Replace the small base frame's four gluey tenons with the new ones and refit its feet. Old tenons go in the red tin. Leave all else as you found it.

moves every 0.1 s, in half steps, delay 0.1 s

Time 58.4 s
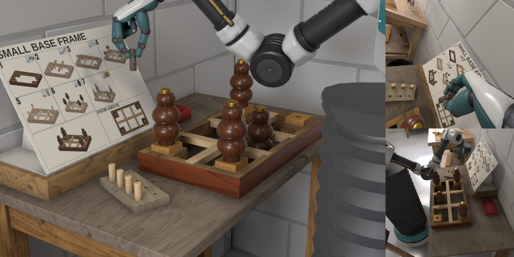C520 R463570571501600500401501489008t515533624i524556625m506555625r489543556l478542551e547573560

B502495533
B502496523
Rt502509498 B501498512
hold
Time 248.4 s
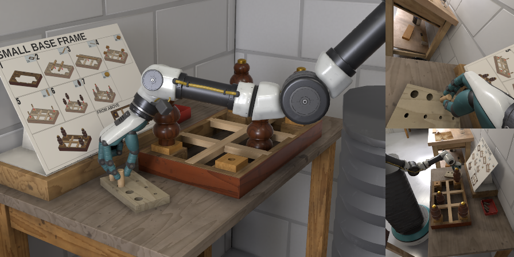C520 R460630537500600500404500473007t514533624i524555626m506556625r490540563l479540558e556582518

R501476499t503511497r500500497l500500498
R500468497r500500497l501501498
R502464496
R503462497r500501497l500501498
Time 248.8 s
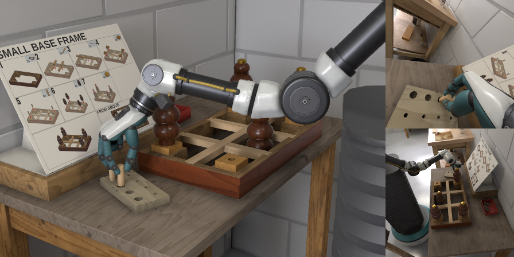C520 R460627537500600500404500473008t514533624i524555625m507556625r490540560l479540554e556582518

R501470499
R500484497
Rm499495498r499501499l500501498
hold
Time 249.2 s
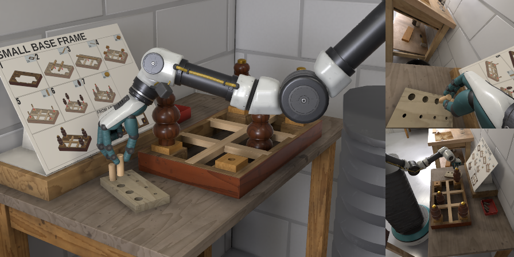C520 R460621537500600500404500473008t515533624i524555625m507556625r491541557l479541552e556581518

hold
R510480499500498500500r500502499
R520464501500496500500
R544460503500488500500
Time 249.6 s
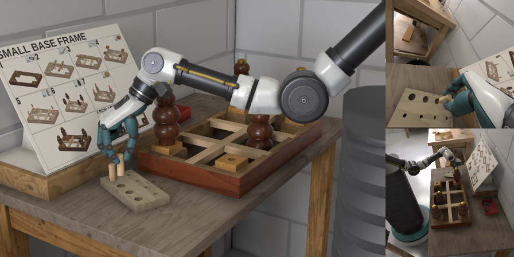C520 R460620537500600500404500472008t515533624i524555625m506556625r490542556l478542551e556581518

R569466507500480500500
R589472511500476500500t503512496i498492497
R597476511500474500500t503514496i498491497m500494498
R600480511499472499500t503516495i498490496m500494497
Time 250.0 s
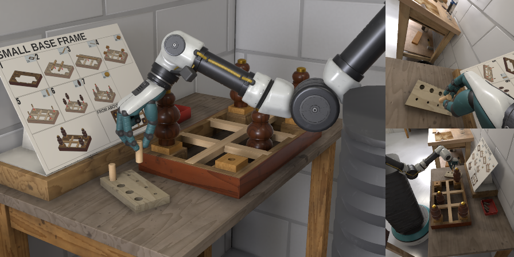C520 R473613538499600500408500461008t515533624i524555625m506556625r490543556l478542551e564587520

R600482511499470499500m500493497
R600484511499472499500
R603486511499472499500t504516495i497490496
R600490511499472499500
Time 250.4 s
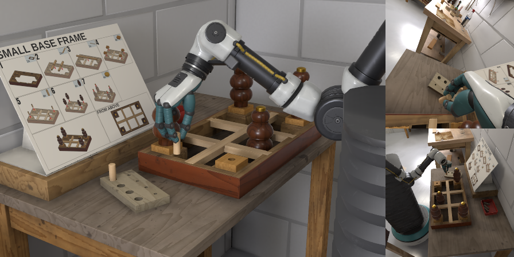C520 R494610541499600500418499443007t515533624i524555625m506556625r490543556l478542551e578594529

R597494511500472497500
R587498509500474497500
R575502507499478499500
R554508505499484499500
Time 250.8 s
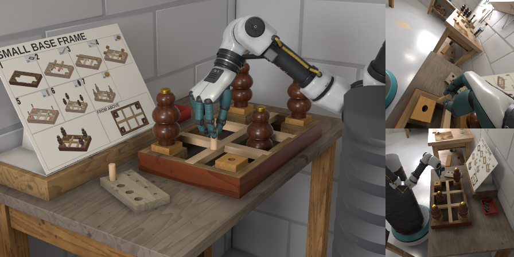C520 R514609544500600501431500428007t515533624i524555625m506556625r490543556l478542551e597595545

R534510501500490500500t503514496i498491497m500495498
R516506499t503511497i498492497m500496498
hold
R499498499499500499500
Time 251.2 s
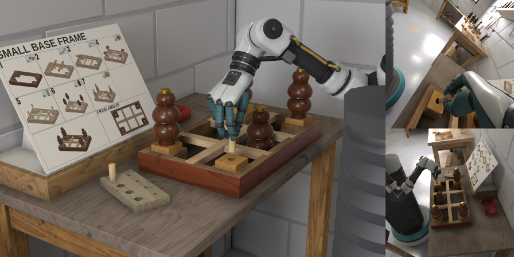C520 R522611545500600500437500422008t515533624i524555626m507556625r490543556l478542551e607593552

hold
R499498499
hold
hold
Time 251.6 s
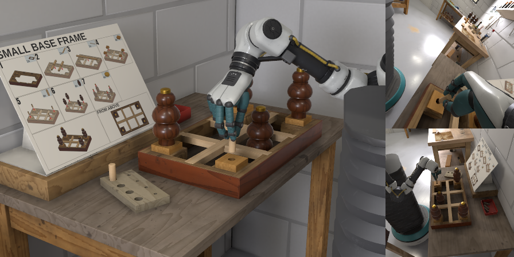C520 R522611545500600500437500422008t515533624i524555626m507556625r490543556l478542551e607593553

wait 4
R499498499
hold
hold
hold
R499510496
R497520494
R499518496
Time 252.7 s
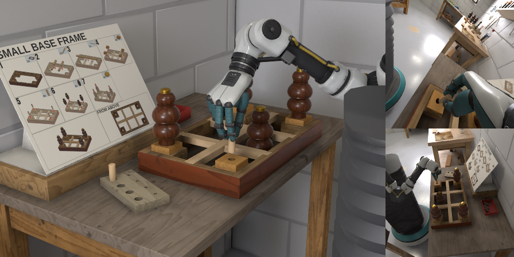C520 R522612545500600500437500423008t515533624i524555626m507556625r490543556l478542551e607593552

R500512497
R500508497501500501500
R500506497
R500502497i498491497m499497499
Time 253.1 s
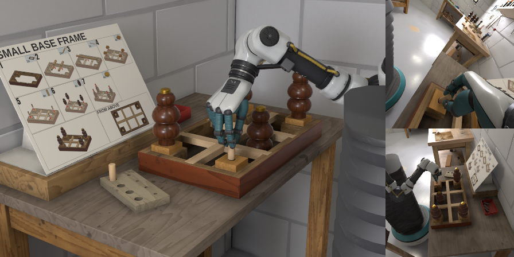C520 R522615545500600500437500422008t515533624i524555626m507556625r490543556l478542551e607594549

R500504497t503512496i498491496
R499506499t503514496i498490496m500496498
R499506499t503516495i497489496m500495498
R501506499i497489496
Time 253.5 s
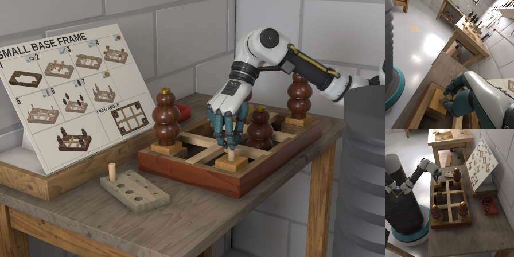C520 R522616545499600500437500422007t515533624i524555625m506556625r490543556l478542551e607594549

R503508500
R501508499
R500508497
R500508497
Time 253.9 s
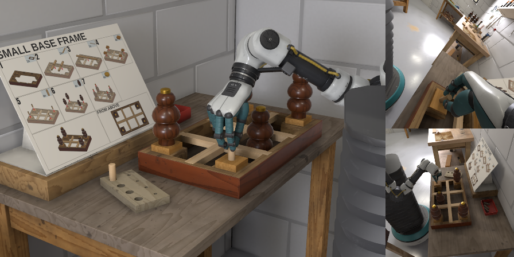C520 R522617545499600500437500422007t515533624i524555626m506555625r490543556l478542551e608594549

R499510499
R497510500
R499510501
hold
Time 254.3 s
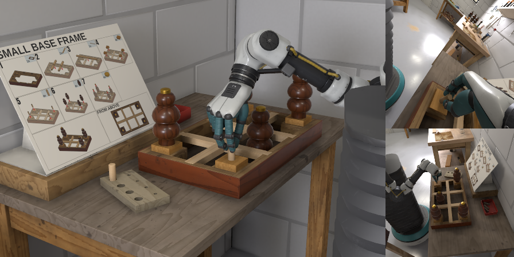C520 R522618544499600500437500422007t515533624i524554626m506555625r490543556l478542551e608595548

hold
R501508499
hold
hold
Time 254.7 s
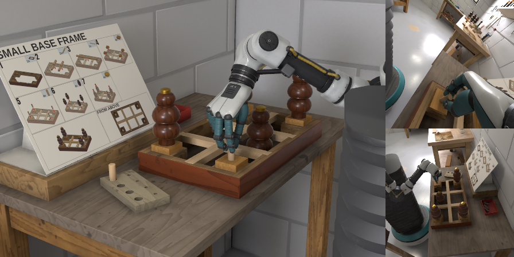C520 R522618545499600500437500422007t515533624i524554626m506555625r490543556l478542551e608595548

hold
R499498499500500500500
hold
hold
hold
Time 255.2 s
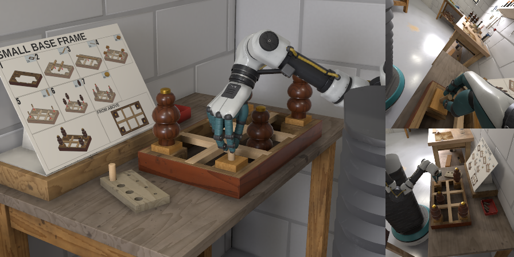C520 R522618545499600500437499422007t515533624i524555626m506555625r490543556l478542551e608595548

hold
hold
Rt502516495i497488495
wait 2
Rt501508498i499494498m500498499
Rt501500500i501500500m500499500
Rt500498500i500502500m500502500
Rt500496500i500504500m500504500
Rt500495500i500510500m500509500r500499502l500499501
Ri499509499m500508500r500496504l500498505
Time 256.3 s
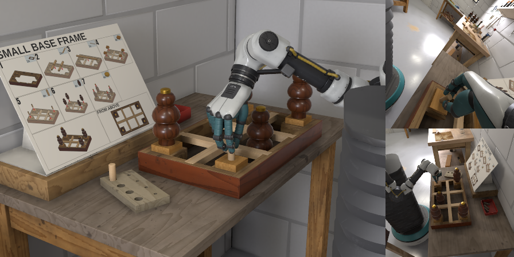C520 R522618545499600500437499422012t515530624i524557626m506558625r490543556l478542551e608595548

R500496497t500501500i499505500m500504500r500499505l500499504
Rt500502500r500499503l501498504
R501490499r500501504l501499504
R501480501l501499504
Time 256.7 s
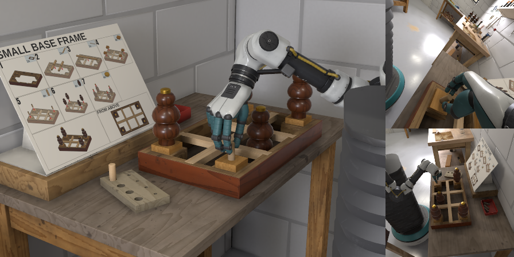C520 R522618544499600500437499422021t515529624i523565626m506565625r490541561l478540555e608595548

R503470503t500503499i500498499m500499499r500499504
R501464501499500499500t500510497i500494498m500496498r500499501l500501500
R503472500t500504500i500495500m500495500r500499502l500500501
R500484497m500497501
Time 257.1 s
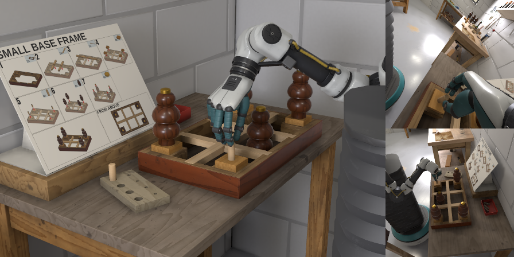C520 R522613545499600500437499422015t515533623i523562625m506563624r490540565l479539559e608593552

Rt500499502i500497501m500497501
Rt500502501i500495500m500496500
R500500497t500504500i500494500m500495500
R499502499t500506500i500494500m500495500
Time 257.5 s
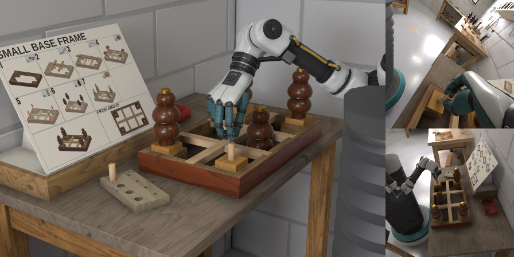C520 R522611545500600499437499422008t515534625i523557626m506558625r490540566l479539560e607592553

R500504500t500506500i500495500m500495500
R500504497t500505500m500495500
R500506497t500505499i500496499m500498499
R500508497t501512495i499493497m500495497r500501498l500501498
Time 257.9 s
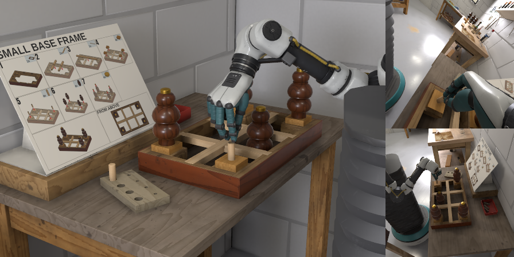C520 R522612545500600499437499422000t515541625i524552626m506552625r490540566l479539560e608592553

R500510500t502518493i498491496m500492496r500500497l501500497
R500512500t501511496i498495498m500495498r500500497l501501497
R503518500501500499500t501513495i497492497m499495498r500500497l501501497
R503522500t501507497i498495498m499498499r500500497
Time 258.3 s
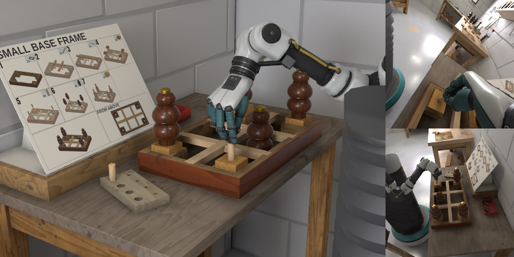C520 R522613545499600499437499422000t515544624i524550625m506550624r490540564l479539557e608593552

R501524499t501506498m500499500r500501498l500500498
R501524499i499496499
R501522499t501508497i499495498m500499500
R500518500t501509497m500498500
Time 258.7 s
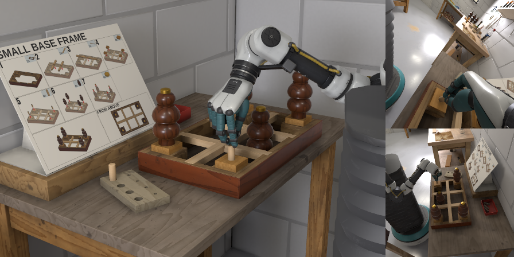C520 R522616546499600500437500422000t515543624i524549625m506549623r490541560l479540554e608594551

Rt501510497i498494498
Rt501511496m500497499r499501499
Rt501513496i497493498l500501499
R501516499t502513495i497493497m500496499
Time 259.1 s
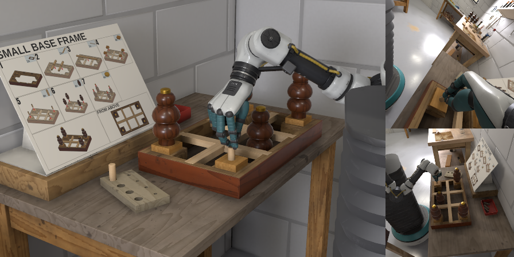C520 R522617546499600500437500422000t515543624i524549625m506549623r490541560l479540554e608594551

R501524499t502515494i497492497r500500499
R499528499t502515494m499495498r500500499l500500499
R499524501t502516493i497491496m499494497r500501498
R499528501t502518493i497491496
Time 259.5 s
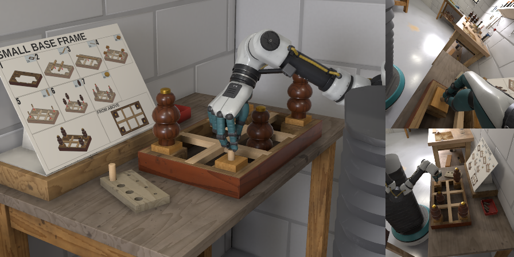C520 R522618545499600500437499422000t515543624i524549625m506549623r490542559l478541553e609594550

R498530504t502518492i497490496l500501499
R500532503t502519491m500493497r500500499
R501534501t502519492l500501499
Rr500501499
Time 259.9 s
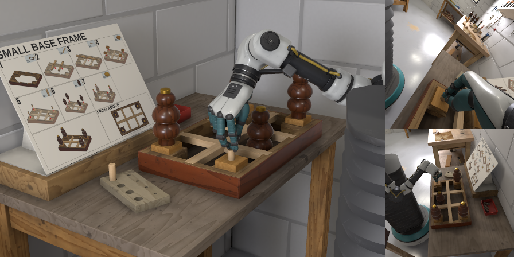C520 R522618546498600501437499422000t516545623i525549625m506548623r490543557l478542552e608594550

R500534497r500501499
hold
Rl501500499
R500534500m498494497
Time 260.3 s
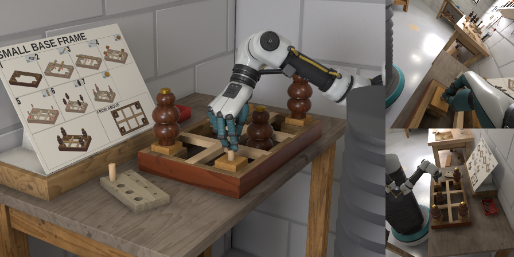C520 R522618546498600501437500422000t517545623i526549625m507548623r490543556l478542551e608594549

hold
hold
R500512497
R499490496t501516493
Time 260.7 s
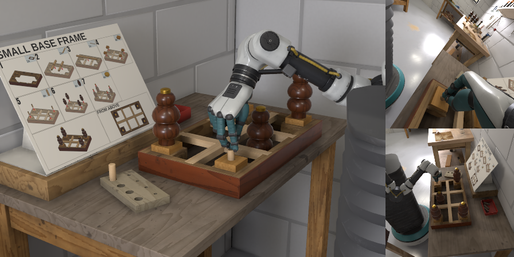C520 R522618546499600501437500422000t516546623i526549625m506548623r490543556l478542551e608594550

R496470493t500505497i497498499m500503500r500499501l500499501
R498456491t500500499i498501499m500503501r500499504l501498505
R502460493t499482501i500516500m501518502r500496507l500499506
R502474496t500470501i502532501m501530502r500498508l501498507
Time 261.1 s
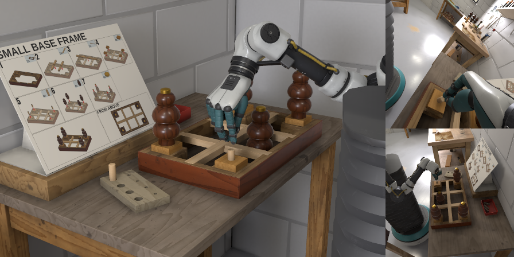C520 R522612545500600500437500422000t515543623i524549625m506551623r490542559l479540554e607593551

R500484497t500461501i501540500m500533502r500499505l500499504
Rt500468500i500533499m499530500r500500502l500499503
Ri498518499r500500501l500500501
hold
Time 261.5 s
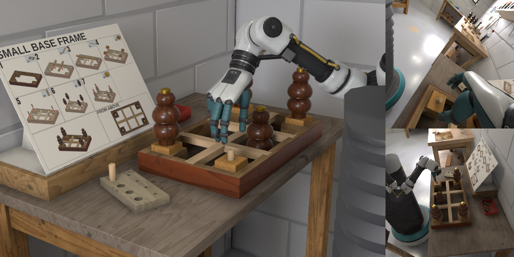C520 R522610545500600500437500422075t515502625i525592626m507591626r490540565l478539559e606592553

hold
hold
hold
R499494520500494500500
R500488544500484500500
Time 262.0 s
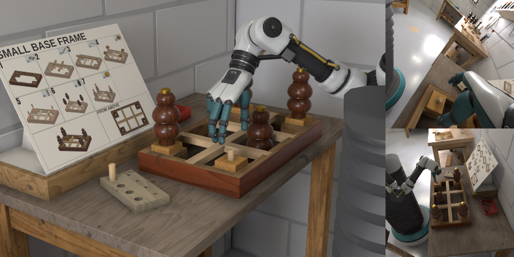C520 R522610545500600500437500422084t515497624i524596626m506596625r490540566l478539560e606592553

R506480568500476500500
R511476583500470500500
R520472590500466500500
R530472589500464500500
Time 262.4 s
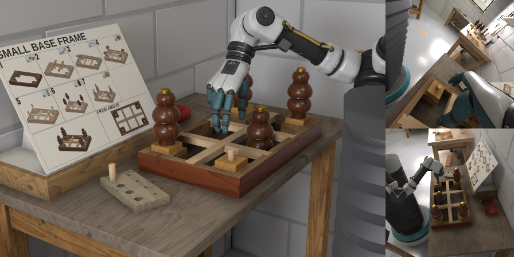C520 R523607559500600500450500413084t515497624i524596626m506596625r490540566l478539560e607582569

R542474584500462500500
R551478578500462500500
R554484564500468500500
R553490552500472500500
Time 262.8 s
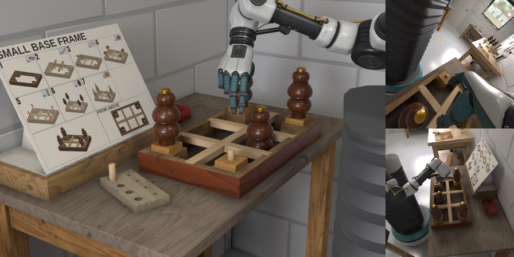C520 R531602577500600500476500403084t515497624i524596626m506596625r490540566l478539560e609567582

R544500536500478500500
R527506521501486499500
R515506508501494499500
hold
